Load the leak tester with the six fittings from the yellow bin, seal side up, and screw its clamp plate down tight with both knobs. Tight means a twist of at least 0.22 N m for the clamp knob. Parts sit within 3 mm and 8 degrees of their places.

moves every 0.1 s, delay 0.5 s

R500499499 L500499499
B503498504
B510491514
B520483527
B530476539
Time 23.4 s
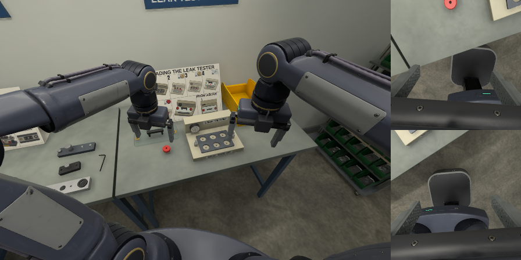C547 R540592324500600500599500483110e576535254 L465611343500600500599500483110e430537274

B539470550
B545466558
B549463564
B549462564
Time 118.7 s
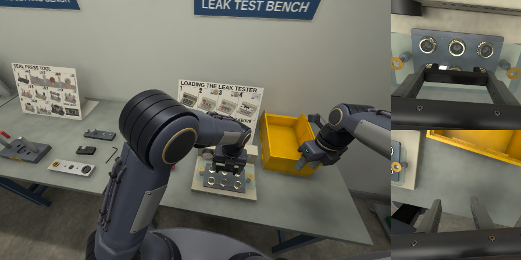C547 R595627323500600501599500517045e584538251 L532653334500600500599500483090e487545291

L499499499500500499514
hold
L498498499500500500500
hold
L499494499
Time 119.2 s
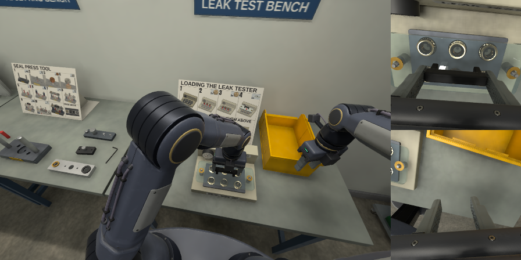C547 R595627322500600501599500517045e584538250 L532656334499600500598500483090e489546292

L499484500
L493475503
L482470509501500500500
L468475517502500500500
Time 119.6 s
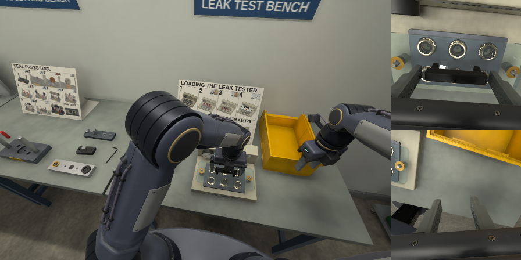C547 R595627323500600501599500517045e584538251 L532656334500600500598500483104e489546293

L455486524503500499500
L447495529504500499460
L446498530504500500460
L445497531504500500460
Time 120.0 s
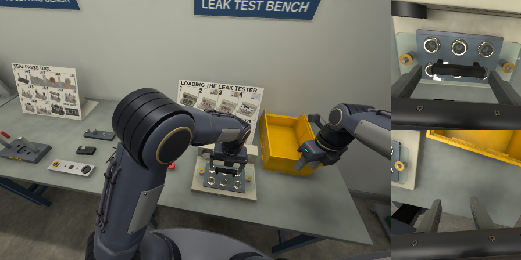C547 R595627323500600501599500517045e584538251 L530648335500600500598500482104e485544291

L446497530504500499461
L444497531504500499500
L445497530504499500500e480501506
L447498531505499500500e483502507
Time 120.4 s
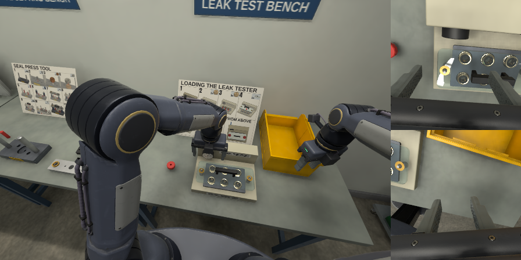C547 R595627323500600501599500517045e584538251 L510643346501600505598500482104e473540291

L447498533505500499500
L449500536504500499500
L454502539505500500500
L458505545505500500500
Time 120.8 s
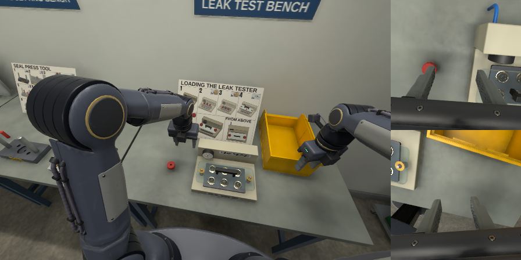C547 R595627323500600501599500517045e584538251 L487642360503599510598499482061e460539294

L467509549505500499500
L475513554506500499500
L484516557506500499500
L494518558506500499500
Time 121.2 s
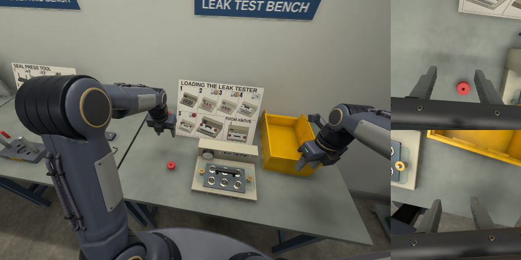C547 R595627323500600501599500517045e585538251 L465642375504599517599499483058e452541299

L503520558506500499500
L510521556505500499500
L516522554505500499500
L518522551505500499500
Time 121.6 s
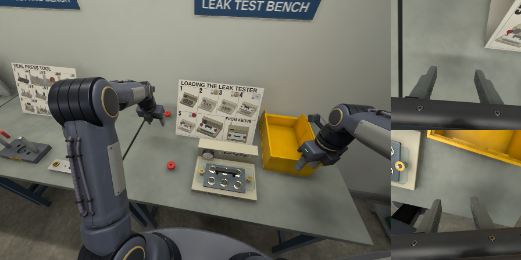C547 R595627322500600501599500517045e585538250 L451646398505597524598500483058e449550312

L516518542
L514514534503499499500
L510508520
L504503506502500500500
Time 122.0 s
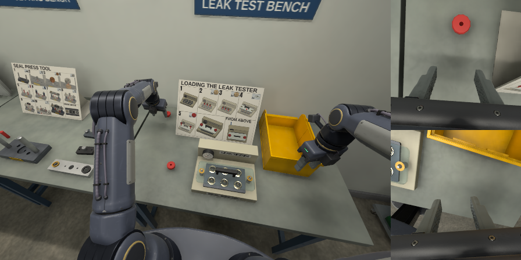C547 R595627322500600501599500517045e584538250 L452655423506595530598499483058e450568329

hold
hold
L501499499
hold
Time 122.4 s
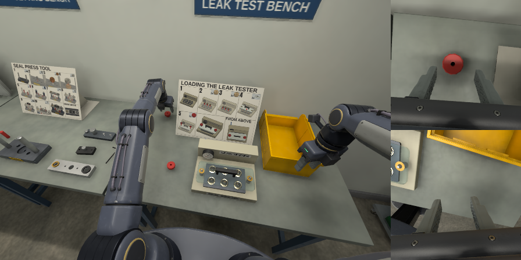C548 R595627322500600501599500517045e584538250 L458663440507594534599499483058e454593341

L501499499
L502499498
hold
hold
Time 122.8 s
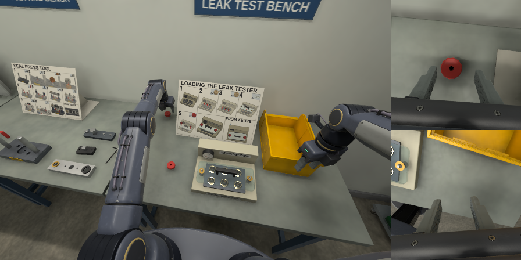C547 R595627322500600501599500517045e584538250 L459663441506593535599500483058e454596342

hold
L495504498504500499500
L492509497507500499500
L493510497507500499500
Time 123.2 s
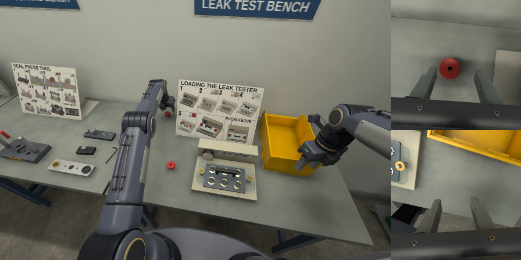C548 R595627322500600500599500517045e584538250 L459663441507593535599500483058e455595342

L496510499505500499500
L497510502503500500500
L500510504
L501510504
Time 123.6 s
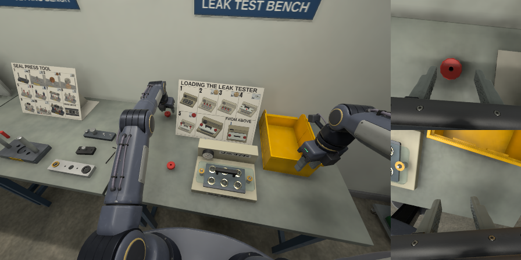C548 R595627322500600500599500517045e584538250 L458665440507592539599499483058e454593342

L501509504
L500504502
hold
L499499499
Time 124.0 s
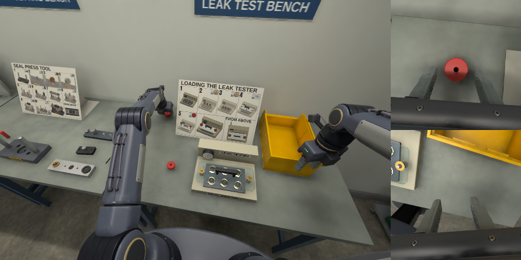C548 R595627322500600500599500517045e584538250 L457670441508589545598500483058e452590341

L500499499500500500460
L500499499500500500460
L500499499500500500460
hold
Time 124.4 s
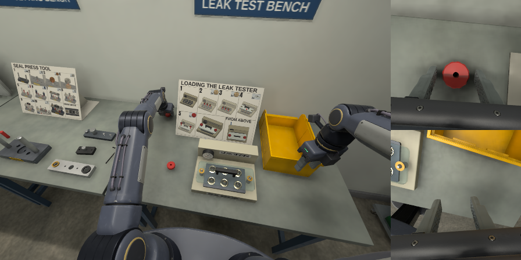C548 R595627322500600501599500517045e584538250 L457673443508589545598500483058e453595342

hold
L500499498500500500460
L500499498500500500490
L500499499500500500490
L499498499500500500490
